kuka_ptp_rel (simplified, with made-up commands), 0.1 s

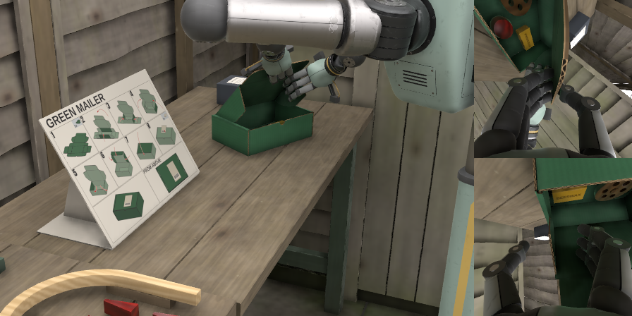R joints 111 6 -131 125 -77 -48 132, 551 -97 141, 79 -7 -61, 11 99 3, 79, tips 0 -49 145, 23 47 146, 0 47 147, -23 47 146. L joints 100 56 -111 130 -20 -20 -52, 533 36 228, 51 -66 -55, 69 -7 72, 0, tips 0 10 144, 23 -6 146, 0 -5 147, -23 -5 145. Torso joints 725. Base. Camera -632 1334 702, 66 -65 -39, -70 -71 1

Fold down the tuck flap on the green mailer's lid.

R: PTP_REL {A1 2.05, A2 -0.44, A3 -0.53, A4 1.42, A5 1.97, A6 1.92, A7 -0.93}
R: GRIP(80.7)
L: PTP_REL {A1 -0.08, A2 -0.02, A3 -0.03, A4 0.00, A5 0.07, A6 -0.06, A7 -0.08}
